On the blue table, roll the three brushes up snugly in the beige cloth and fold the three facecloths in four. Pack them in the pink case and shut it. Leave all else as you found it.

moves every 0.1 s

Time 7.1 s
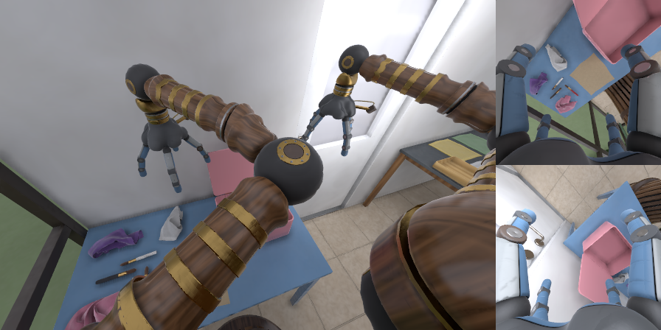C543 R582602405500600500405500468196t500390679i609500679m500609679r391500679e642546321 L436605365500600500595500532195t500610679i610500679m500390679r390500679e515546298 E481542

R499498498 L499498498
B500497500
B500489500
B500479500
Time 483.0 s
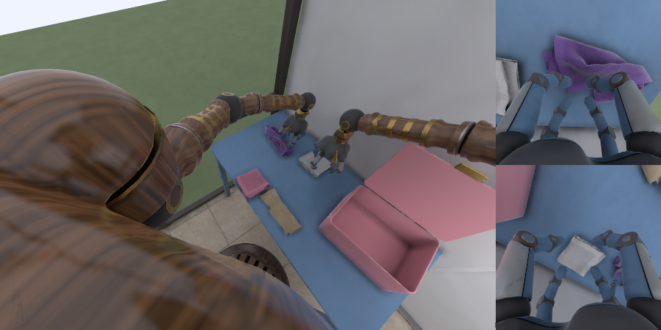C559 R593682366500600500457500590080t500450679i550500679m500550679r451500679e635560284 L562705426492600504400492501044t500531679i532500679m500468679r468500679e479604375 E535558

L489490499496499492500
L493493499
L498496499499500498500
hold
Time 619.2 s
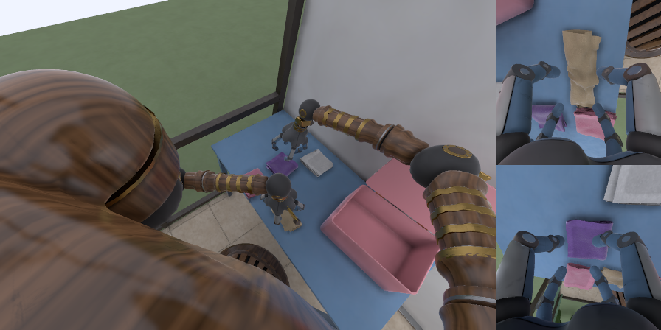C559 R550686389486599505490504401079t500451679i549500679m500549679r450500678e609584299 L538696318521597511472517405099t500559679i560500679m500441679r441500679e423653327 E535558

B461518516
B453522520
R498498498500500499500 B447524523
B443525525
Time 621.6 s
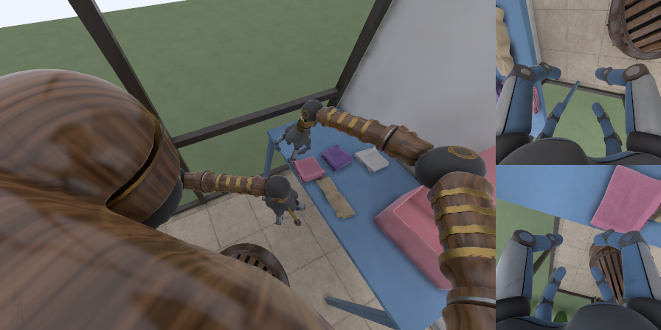C558 R555686389489599505489504401087t500447679i553500679m500553679r447500679e614583298 L541696318524596513473520406094t500557679i558500679m500443679r443500679e425653329 E535558

R533500490499503498500t500483500i517500500m500517500r483500500 L513504498503501493500t500495500i495500500m500505500r505500500
R533500490499502498500t500483500i518500500m500518500r482500500 L513504498503501493500t500499500i499500500m500501500r501500500
R532500491499502498500t500483500i518500500m500518500r482500500 L513503497503501493500t500496499i495500499m500506499r506500499
R532500491498502498500t500483500i518500500m500518500r482500500 L513503497504501493500t500499500i498500500m500501500r502500500
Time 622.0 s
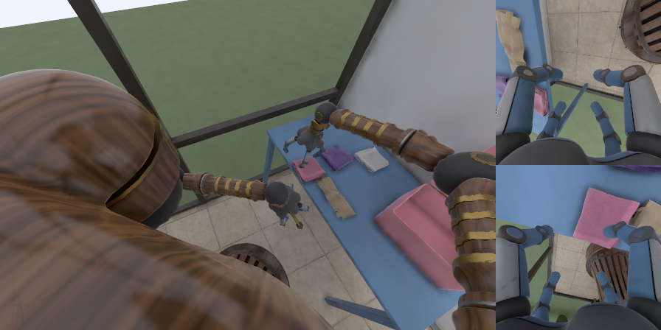C558 R571687385492600504485503401136t500422679i577500679m500577679r423500679e622582293 L548699318535592517474527407084t500552679i553500678m500449679r448500679e424652329 E535558

R532500491498503497500t500483500i518500500m500518500r482500500 L513504498504501493500t500498500i497500500m500504499r504500499
R532499491499503497500t500485500i517500500m500517500r483500500 L513504498503501492500t500500501i500500501m500499500r499500500
R533499491499502498500t500489500 L513503498503501492500
R533500491499502498500t500493499 L513503497503501493500
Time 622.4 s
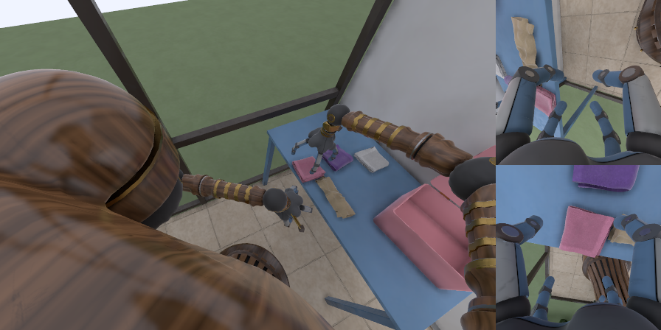C558 R586687381496600502482501402177t500402680i598500679m500598679r402500679e628581289 L554701317546586521476535409081t500551679i551500679m500450679r450500678e423652328 E535558

R533500491499503497500r498500500 L513504498503501493500
R532500491499503497500t500500499 L513504498504502493500
R531500490499502498500t500501500 L512504498504501493500
R530503487499502499500 L513505498503501492500
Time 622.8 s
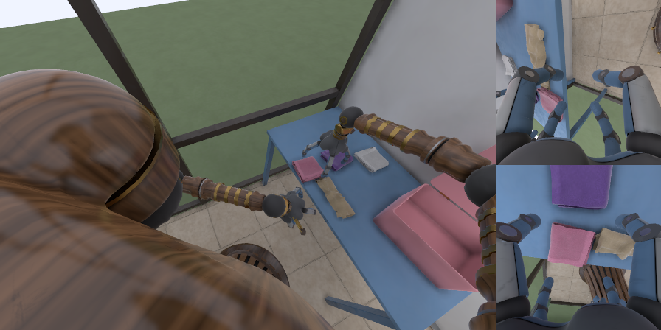C558 R600688378499600501478501402180t500400679i599500679m500599679r400500679e633580284 L560703317554580525478542412081t500551679i551500679m500450679r449500678e422653327 E535558

R529506484499503499500 L514505499504501491500
R527508482500503499500 L514507500504501491500
R526508481500503500500 L514507500504500492500
R526508481500503500500 L514508500504500492500
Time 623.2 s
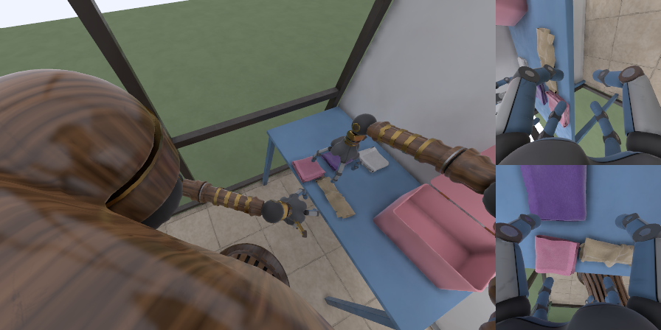C558 R612692370500600500474500404180t500400679i599500679m500599679r400500679e639581277 L567706317564571529484549415081t500551679i551500679m500450679r449500678e422654325 E535558

R527508481500503500500 L515508500504500491500
R526508481500502500500 L514507500504500491500
R526507482500502500500 L514507500504501491500
R526507482500503500500 L514508500504501491500
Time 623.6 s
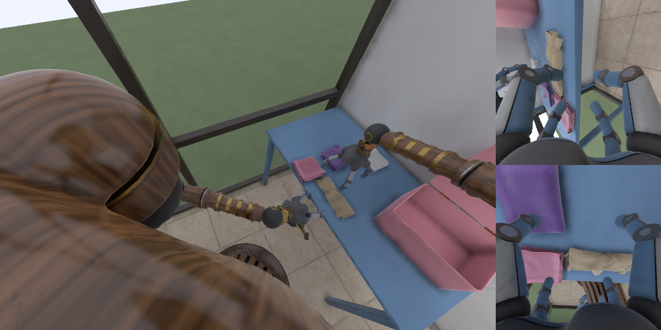C558 R624696363500600500470500405180t500400679i599500679m500599679r400500679e645582269 L574710318573560532490556418081t500551679i551500679m500450679r449500679e422656321 E535558

R527508481500503500500 L514507501504500491500e506506492
R526509481500503500500 L514507501504500492500e509504497
R526508481500503499500 L514508500504501492500e509506493
R526508482500503499500 L514508500505501491500e508508487
